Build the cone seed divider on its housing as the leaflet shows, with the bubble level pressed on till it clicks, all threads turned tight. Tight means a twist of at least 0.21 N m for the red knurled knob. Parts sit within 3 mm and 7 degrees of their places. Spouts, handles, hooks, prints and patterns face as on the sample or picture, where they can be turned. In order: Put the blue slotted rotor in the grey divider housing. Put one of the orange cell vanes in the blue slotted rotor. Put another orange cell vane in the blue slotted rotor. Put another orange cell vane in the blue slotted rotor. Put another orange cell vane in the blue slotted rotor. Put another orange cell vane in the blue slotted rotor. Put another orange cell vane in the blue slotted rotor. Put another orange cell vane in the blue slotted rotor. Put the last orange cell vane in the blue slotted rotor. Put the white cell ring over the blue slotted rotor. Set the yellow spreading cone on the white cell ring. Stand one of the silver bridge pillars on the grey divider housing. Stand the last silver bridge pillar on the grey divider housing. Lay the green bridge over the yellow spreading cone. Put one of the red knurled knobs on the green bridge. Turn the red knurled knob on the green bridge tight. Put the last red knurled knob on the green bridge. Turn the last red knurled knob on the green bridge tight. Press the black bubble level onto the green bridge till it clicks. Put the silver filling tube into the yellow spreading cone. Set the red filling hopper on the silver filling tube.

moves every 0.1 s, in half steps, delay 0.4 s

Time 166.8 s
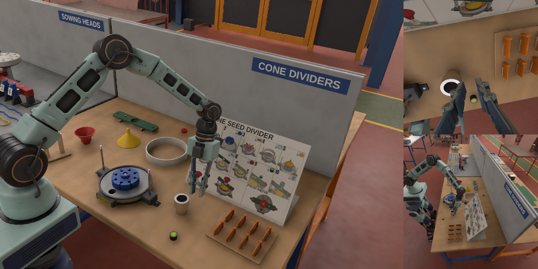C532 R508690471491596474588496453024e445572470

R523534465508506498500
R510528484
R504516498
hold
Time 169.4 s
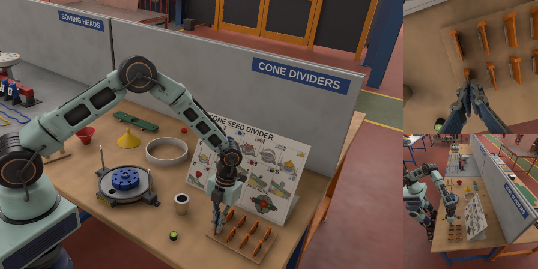C532 R524708449494599492583500444002e463579453

R435450507496492502500
R410466510497490504500e438444514
R398480509495490503500e434446516
R394484511495490503500e437452513
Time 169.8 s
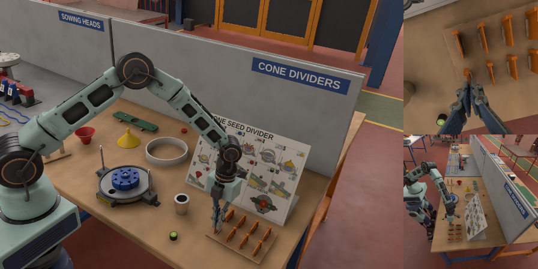C532 R521701449495600492583499445002e457571453

R398488514495488504500
R398488518495488504500
R400486524495490503500
R401486530495490503500
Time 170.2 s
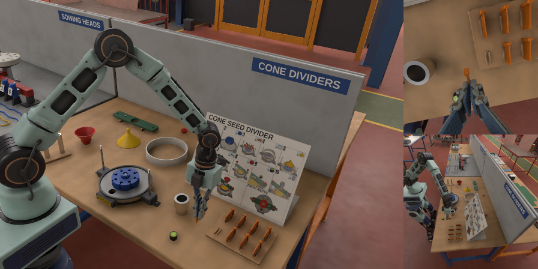C532 R502694451495599488587498451002e443559455

R405488537495488504500
R406488543495488504500
R408486549495490504500
R411486554495490504500
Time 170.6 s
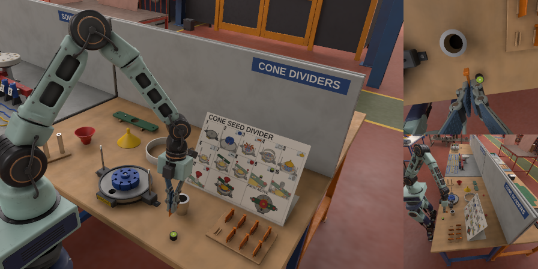C532 R482691454495599485590498457002e433553456

R418486560497488504500
R420488565497488504500
R422488569495490504500
R426494571495490504500e460506524
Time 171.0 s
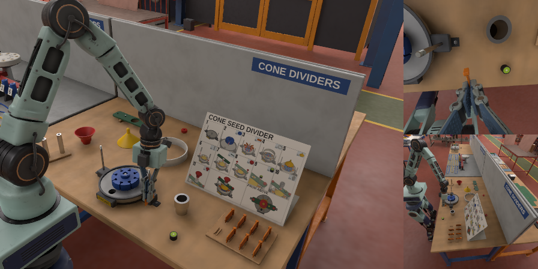C532 R459688465495598481594498466002e416547458

R434508565497492504500e469514533
R447524550499494503500
R469530528499496503500
R490526511501498502500
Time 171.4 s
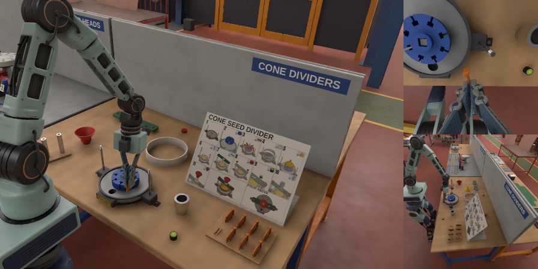C532 R442685479495597477597499474002e407546461

R499518503
R500510500
hold
hold
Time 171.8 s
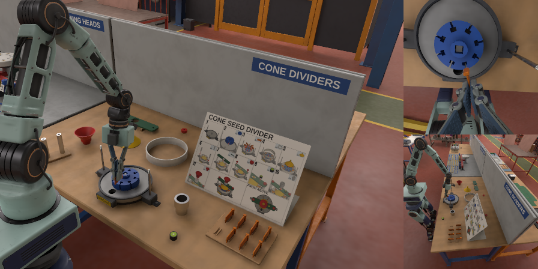C532 R433689488495597475598500479002e404549467

hold
R502508499
R501516502
R501516502
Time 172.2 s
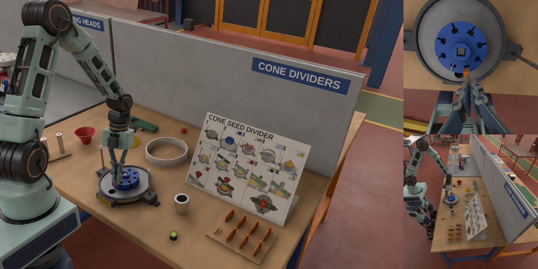C532 R432692488494597476598501479002e405551469

R500512500502498499500
R499510498507500497500
R498508496512500497500
R498508496518500496500
R500514496521500497500
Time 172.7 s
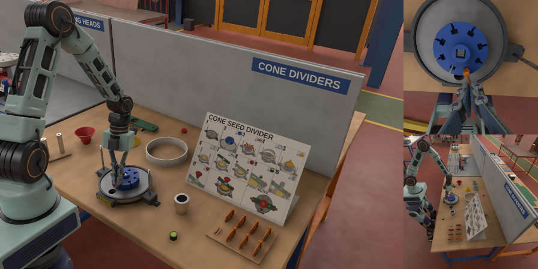C532 R433694488494597475598501479002e406552471

R500522496514500498500
R499528498
R500524500
R500518500
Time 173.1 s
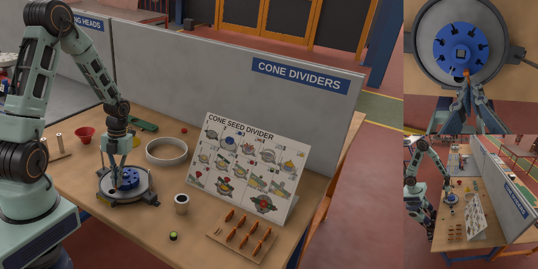C532 R432697488497599484598500479002e407550468

R500508500
hold
hold
R500502500500500500517
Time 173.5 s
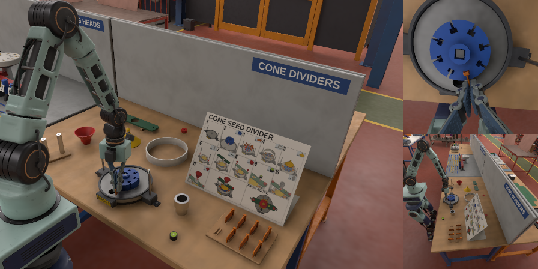C532 R432702487498599490598500479002e410552469

hold
hold
hold
hold
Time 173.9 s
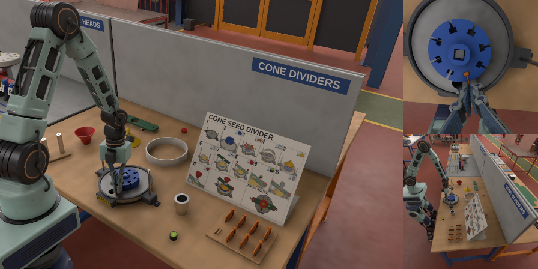C532 R432703487498599490598500479007e410552469

hold
R500486500
R502470499
R509452496
R524442490502502499500
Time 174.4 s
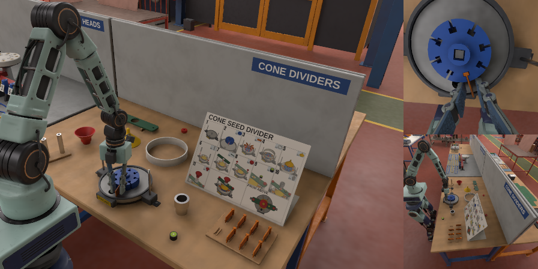C532 R432703487498599490598500479023e410552470

R557452475502506499500
R585474459502510499500
R602490453502512499500
R606496453502512499500
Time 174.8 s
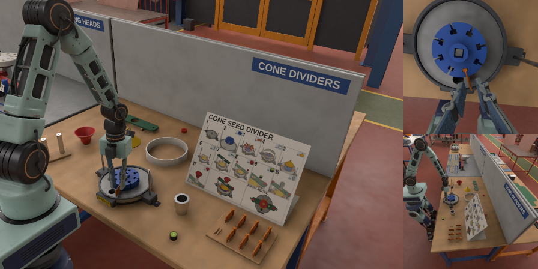C532 R435693486498600491598500479023e408547462

R603500452501512497500
R602502453501510497500
R604500454503510496500e551516495
R604500452503512496500e550518494
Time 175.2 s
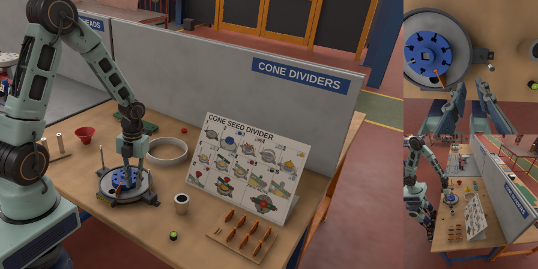C532 R452690478498600493596500472023e414546457

R604500452503512496500e553522490
R603500452503512496500
R604500452502512499500
R601500456502510499500
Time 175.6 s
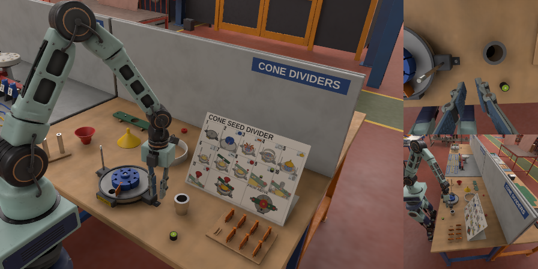C532 R475690468498600495593500464023e426549455

R603500455503510496500
R600500454503512496500
R602500453503512496500
R604504452503512496500
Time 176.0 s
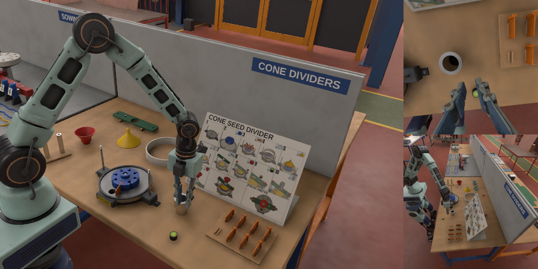C532 R497690458498600496590500456023e438554452

R593518457504510498500
R576530465502508499500
R546534480
R517530494501502497500
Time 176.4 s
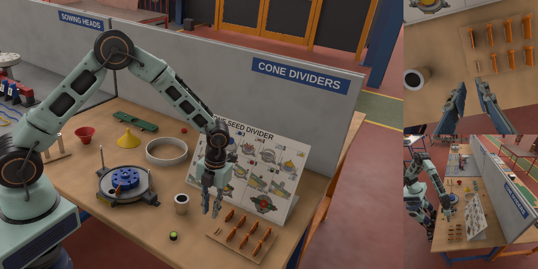C532 R522690447499600499585500447023e455564446

R504518500
hold
hold
hold
